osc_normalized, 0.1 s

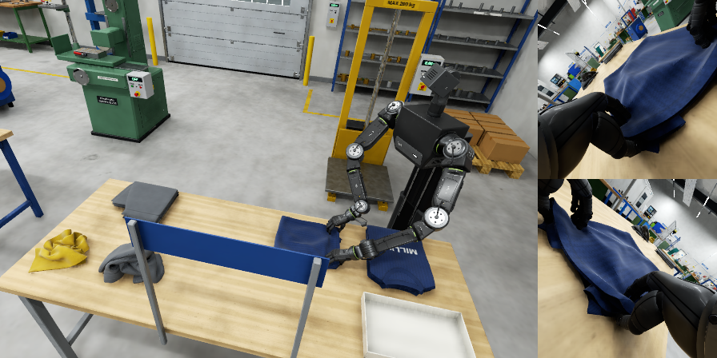R 475 62 14, 17 -3 -99, 98 -14 17, 24, tips 14 27 102, 18 63 105, 4 64 105, -10 62 103, -23 63 92. L 570 239 16, 13 -9 -99, -82 55 -16, 39, tips 13 -17 104, 18 -68 105, 3 -68 105, -11 -66 102, -23 -67 92. Base. Camera 1229 1004 1155, -29 -76 -58, -95 31 7

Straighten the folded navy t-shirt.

[-0.002, 0.002, -0.003, -0.006, -0.019, 0.001, 0.16, -0.003, -0.014, 0.004, 0.000, 0.000, 0.000, 0.000, 0.000, 0.000, 0.000, 0.007, 0.000, 0.001, 0.008, 0.000, 0.002, -0.002, -0.001, -0.007, -0.017, 0.000, 0.71, 0.007, -0.046, -0.012, 0.005, 0.030, 0.000, 0.000, 0.012, 0.001, 0.000, 0.007, 0.000, 0.000, 0.000, 0.000, 0.000, 0.000, 0.000]
